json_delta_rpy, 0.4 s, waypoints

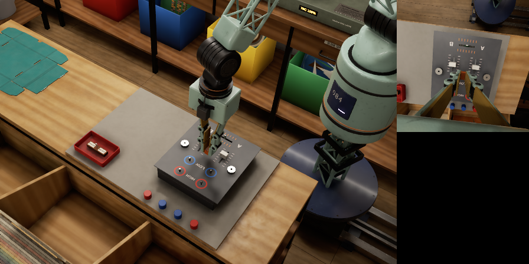R 770 55 125, 2 0 -100, -42 91 -1, 14. Base. Camera 1253 761 1154, -35 -56 -75, -87 49 4

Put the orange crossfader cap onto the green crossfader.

{"arm": {"position": {"x": -78.9, "y": -36.9, "z": -4.1}, "rotation": {"roll": -0.4, "pitch": 1.2, "yaw": 0.0}, "grip": 0.00}, "base": {"forward": 0.0, "left": 0.1, "turn_left": 0.0}}
